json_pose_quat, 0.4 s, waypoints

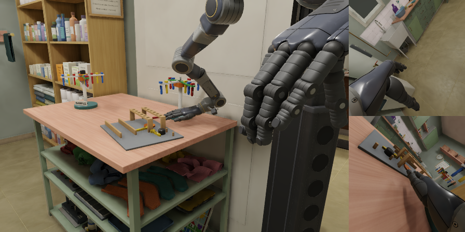R 115 -558 786, 34 -19 -92, 92 -12 37, 30, tips 55 104 74, 26 144 97, 4 154 102, -18 145 97, -40 123 85. L 283 405 1130, 0 0 -100, -100 0 0, 96, tips 15 12 123, 21 -106 124, 4 -106 125, -13 -107 122, -28 -104 102. Base. Camera 486 626 1215, -26 -92 -28, -96 27 0
{"right": {"position": [0.115, -0.558, 0.786], "rotation": [0.189, 0.746, 0.635, 0.069], "gripper": 0.030, "thumb": [0.055, 0.104, 0.074], "index": [0.026, 0.144, 0.097], "middle": [0.004, 0.154, 0.102], "ring": [-0.018, 0.145, 0.097], "little": [-0.040, 0.123, 0.085]}, "left": {"position": [0.283, 0.405, 1.130], "rotation": [0.001, 0.707, -0.707, 0.000], "gripper": 0.096, "thumb": [0.015, 0.012, 0.123], "index": [0.021, -0.106, 0.124], "middle": [0.004, -0.106, 0.125], "ring": [-0.013, -0.107, 0.122], "little": [-0.028, -0.104, 0.102]}, "base": [0.000, 0.000, 0.000]}

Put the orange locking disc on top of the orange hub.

{"right": {"position": [0.137, -0.570, 0.774], "rotation": [0.189, 0.746, 0.635, 0.067], "middle": [0.004, 0.153, 0.103], "ring": [-0.018, 0.145, 0.098]}, "left": {"position": [0.284, 0.406, 1.129], "rotation": [0.002, 0.707, -0.707, 0.000]}}
